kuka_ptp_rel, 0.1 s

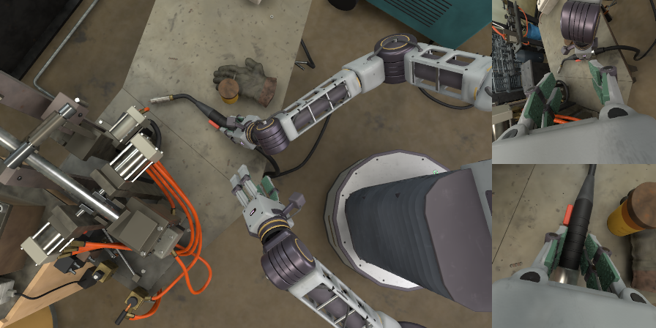R joints 21 42 -27 96 16 -83 74, 634 -426 34, 40 -38 -84, -75 -66 -6, 34. L joints 57 -4 -44 77 59 -77 102, 617 -230 293, 13 -71 -69, -68 44 -58, 60. Torso joints 214. Camera 639 -174 1082, -2 -13 -99, -98 20 0

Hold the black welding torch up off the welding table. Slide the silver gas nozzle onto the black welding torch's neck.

R: GRIP(0.0)
